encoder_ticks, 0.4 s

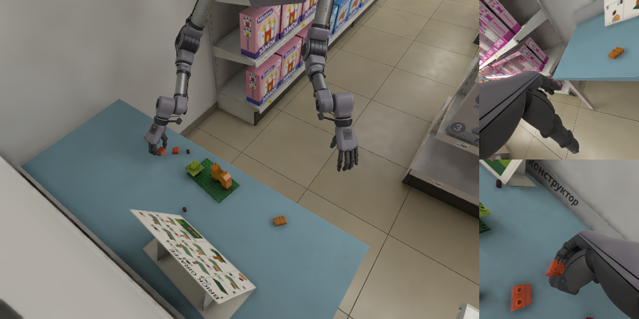R joints -10 32 67 2 -31 54, 365 -602 49, 2 -2 -100, 74 -67 3, 26, tips 15 26 124, 22 67 125, 5 67 125, -12 43 56, -28 40 51. L joints 24 -15 65 -18 -54 8, 621 139 162, 0 0 -100, -100 0 0, 96, tips 15 12 123, 26 -105 124, 5 -106 125, -16 -106 122, -40 -102 103. Torso joints 608. Base. Camera 1315 -316 1121, -61 5 -79, 14 99 -4
1940,2414,2811,2069,1691,2658,26,15,26,124,22,67,125,5,67,125,-12,43,56,-28,40,51,2323,1876,2792,1839,1438,2136,96,15,12,123,26,-105,124,5,-106,125,-16,-106,122,-40,-102,103,608,0,0,2048

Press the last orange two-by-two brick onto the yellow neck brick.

1982,2337,2920,1975,1528,2701,11,19,56,113,21,51,120,5,51,119,-12,42,56,-28,40,50,2323,1877,2792,1839,1438,2136,96,15,12,123,26,-105,124,5,-106,125,-16,-106,122,-40,-102,103,608,0,0,2048
